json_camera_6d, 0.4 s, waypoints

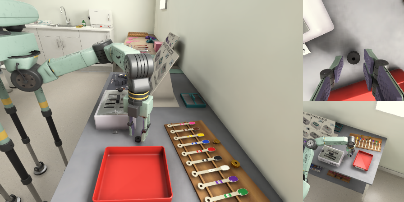R -48 114 545, -5 87 50, 95 20 -26, 36. Base. Camera 415, 5 -87 -50
{"arm": {"position": [-0.048, 0.114, 0.545], "rotation": [0.323, -0.458, 0.828, 0.945, 0.202, -0.257], "gripper": 0.036}, "base": [0.000, 0.000, 0.000]}

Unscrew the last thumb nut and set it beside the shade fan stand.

{"arm": {"position": [-0.050, 0.059, 0.529], "rotation": [0.871, -0.205, 0.447, 0.489, 0.456, -0.744], "gripper": 0.036}, "base": [0.000, 0.000, 0.000]}
